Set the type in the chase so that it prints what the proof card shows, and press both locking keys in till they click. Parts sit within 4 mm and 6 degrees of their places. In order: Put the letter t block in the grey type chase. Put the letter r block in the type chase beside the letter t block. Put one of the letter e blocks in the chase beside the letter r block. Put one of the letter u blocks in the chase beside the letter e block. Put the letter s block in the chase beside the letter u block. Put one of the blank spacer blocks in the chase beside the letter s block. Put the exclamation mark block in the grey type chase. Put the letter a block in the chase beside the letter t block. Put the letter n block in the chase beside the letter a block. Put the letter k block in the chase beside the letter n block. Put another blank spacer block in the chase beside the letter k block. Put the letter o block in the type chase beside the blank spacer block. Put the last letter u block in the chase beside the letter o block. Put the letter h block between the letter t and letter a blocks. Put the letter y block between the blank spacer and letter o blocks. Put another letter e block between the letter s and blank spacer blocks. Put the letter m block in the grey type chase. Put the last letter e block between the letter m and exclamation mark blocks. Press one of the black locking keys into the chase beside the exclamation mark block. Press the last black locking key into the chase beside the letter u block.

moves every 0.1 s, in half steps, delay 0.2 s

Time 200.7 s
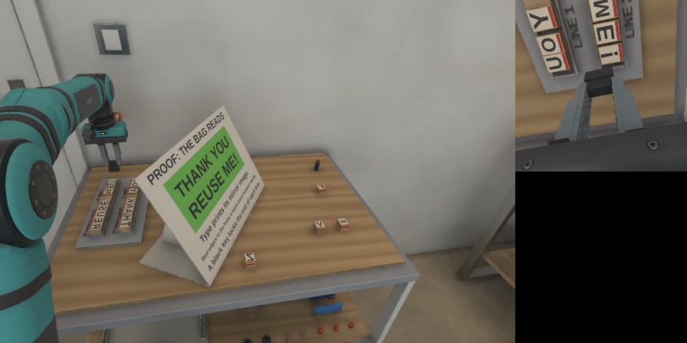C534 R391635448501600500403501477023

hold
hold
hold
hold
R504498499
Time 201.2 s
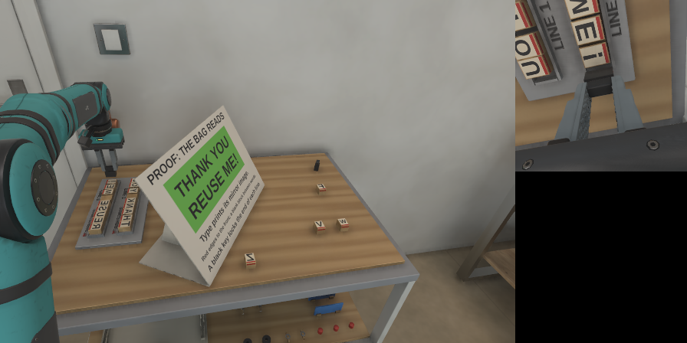C534 R388639449500600500402500480023

hold
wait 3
R500508498500498500500
R500518498500496500500
R502524498
R503520496
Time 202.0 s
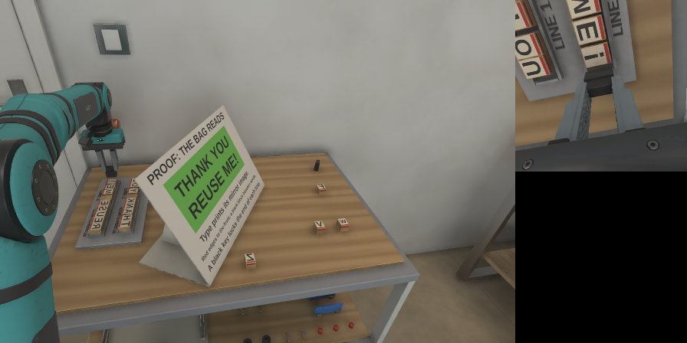C534 R389640449500600500402500480023

R504512493
R503506488
R504500482
R504500480
R503502484
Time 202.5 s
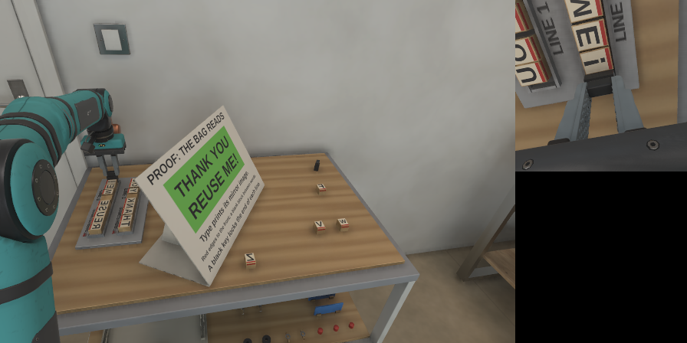C534 R389644448500600500402500478023

R502508490
R501510496
R502512498
R502512498
R502510498
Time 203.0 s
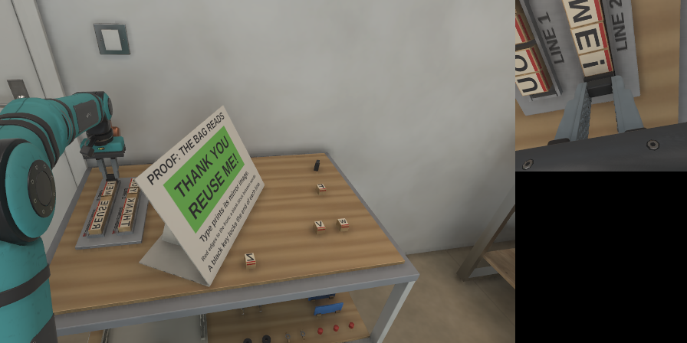C534 R389645446500600500402500478023

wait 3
R500506498
R500510498
R500514498
R500518498
R502520498
hold
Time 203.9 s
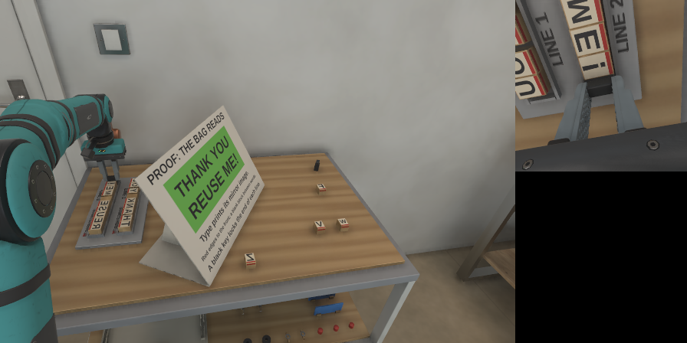C534 R389647446500600500402500478023

R502516498500500500500
hold
hold
R500520498
R500524498
hold
hold
hold
R502528498
R502532498
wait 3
R500516498
R500502498
R500496498
R502494498
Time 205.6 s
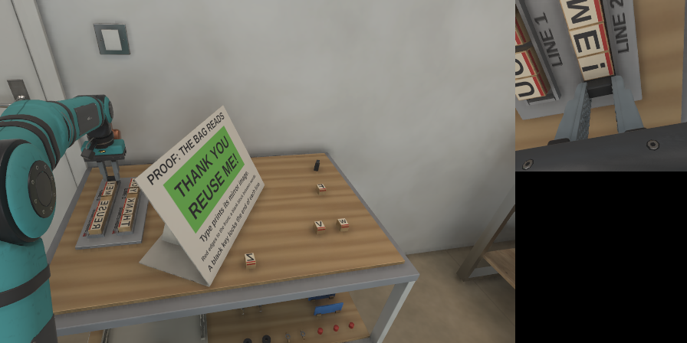C534 R389647446500600500402500478023

R502492498
hold
hold
hold
hold
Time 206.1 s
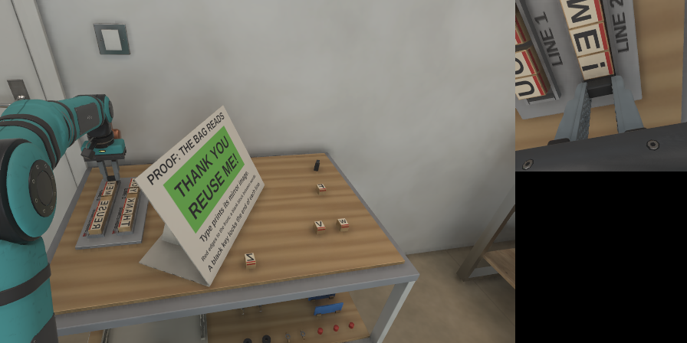C534 R389647446500600500402500478023

R500484498
R500470500
R498456508
R498452518
R498462518
hold
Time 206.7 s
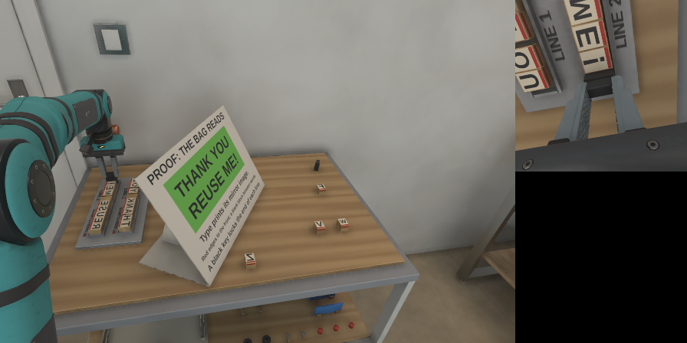C534 R389643447500600500402500478023

hold
hold
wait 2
R500508498
R500520498500502500500
R500526498
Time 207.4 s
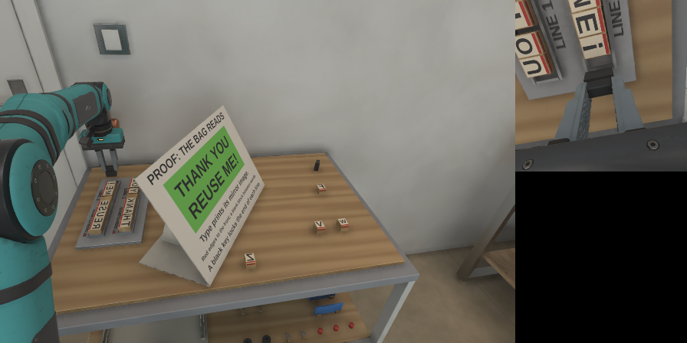C534 R389639449500600500402500478023

R501522496
R502512492
R502504488
R505500485
R506500481
